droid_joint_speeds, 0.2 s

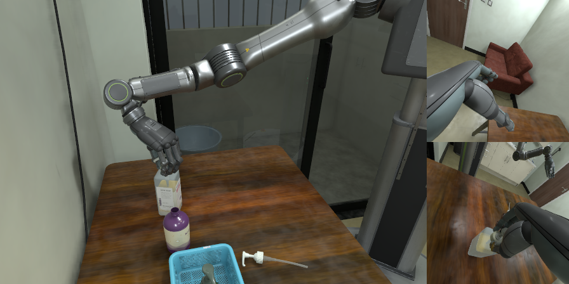R joints 34 52 39 73 -111 -127, 538 -646 171, 0 1 -100, -24 97 1, 25, tips 18 34 148, 25 77 150, 4 77 149, -15 72 145, -33 75 130. L joints 10 19 128 2 -77 94, 645 321 328, 71 -47 -52, -51 -85 8, 114, tips 18 13 147, 25 -124 148, 5 -124 149, -15 -125 145, -33 -123 122. Torso joints 820. Camera 1051 -113 647, -72 -50 -48, -56 83 -2

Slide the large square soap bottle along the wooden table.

[0.00, 0.00, 0.01, 0.00, 0.00, 0.01, 0.92, 0.005, 0.026, -0.014, -0.001, -0.020, -0.008, 0.002, -0.016, -0.005, 0.000, 0.000, 0.000, 0.000, -0.009, -0.001, 0.00, 0.00, 0.00, 0.00, 0.00, 0.00, 0.00, 0.000, 0.000, 0.000, 0.000, 0.000, 0.000, 0.000, 0.000, 0.000, 0.000, 0.000, 0.000, 0.000, 0.000, 0.000, 0.000]
